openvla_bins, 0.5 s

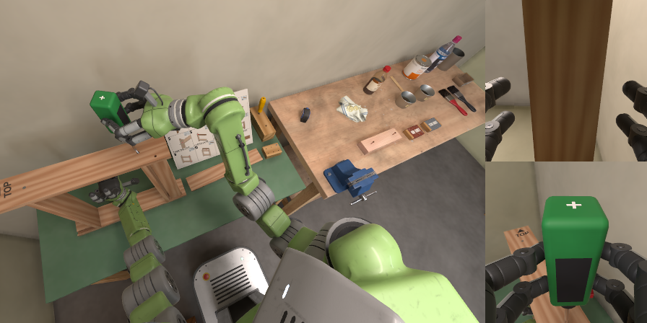R -287 -98 499, -97 1 23, 8 -91 40, 34, tips 19 -21 144, 18 30 147, -18 29 147, -18 -22 143. L -447 43 672, 12 -43 -89, -42 -84 35, 105, tips 18 60 147, 18 -60 147, -18 -60 147, -18 60 147. Base. Camera 1035, 11 -43 -90

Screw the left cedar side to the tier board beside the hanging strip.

127 128 130 128 128 128 39 128 128 128 128 128 129 128 127 129 128 127 128 128 128 128 128 128 128 211 128 128 128 128 128 128 128 128 128 128 128 128 128 128 128
